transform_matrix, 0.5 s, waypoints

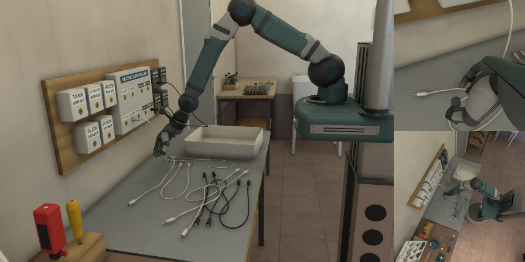R 638 134 147, 13 59 -79, 67 -64 -37, 12, tips 17 28 107, 17 66 108, 7 43 74. Base. Camera 173 1135 566, 28 -92 -28, -96 -28 -5
matrix: 0.728 0.672 0.135 0.638 0.485 -0.644 0.592 0.134 0.485 -0.366 -0.794 0.147; gripper: 0.012; thumb: 0.017 0.028 0.107; index: 0.017 0.066 0.108; middle: 0.007 0.043 0.074
base: 0.000 0.000 0.000

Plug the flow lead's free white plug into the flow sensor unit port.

matrix: 0.288 0.940 0.186 0.701 0.791 -0.342 0.507 0.214 0.540 0.001 -0.842 0.029; thumb: 0.017 0.029 0.107
